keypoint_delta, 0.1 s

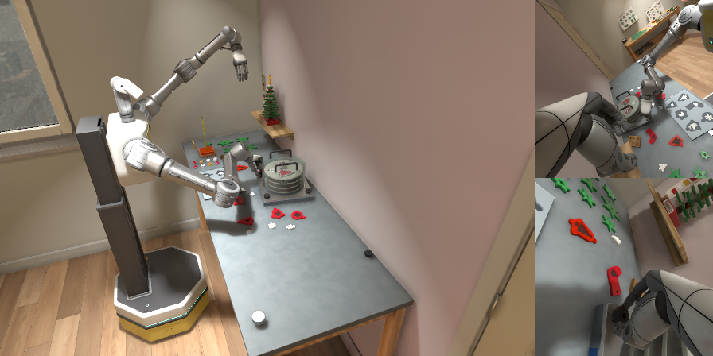R -73 986 1652, 36 92 -11, 32 -1 95, 9, tips 17 38 133, 16 77 135, 7 48 68, -11 47 60. L -178 526 1985, 1 100 0, -38 1 93, 38, tips 14 -24 134, 25 -78 136, 7 -78 136, -11 -78 131. Base. Camera 1845, -2 52 85, 100 3 0

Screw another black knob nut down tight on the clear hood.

R494499493500500508495500492t503534483i509450475m500500500r500500500 L499499499498500504502500496t500499499m500500500r500501500 B500500500
